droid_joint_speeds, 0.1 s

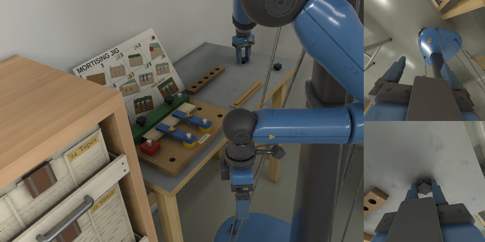R joints 93 34 45 0 -79 -29, 51 -752 820, 0 0 -100, -90 -44 0, 36. L joints 0 -51 145 0 -94 0, 139 216 925, 0 0 -100, 0 -100 0, 94. Torso joints 756. Base. Camera 180 807 1596, 11 -81 -58, -99 -6 -11

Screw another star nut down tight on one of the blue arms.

[0.00, -0.02, 0.10, 0.00, -0.08, 0.00, 0.71, 0.00, 0.00, 0.00, 0.00, 0.00, 0.00, 0.00, 0.000, 0.000, 0.000, 0.00]
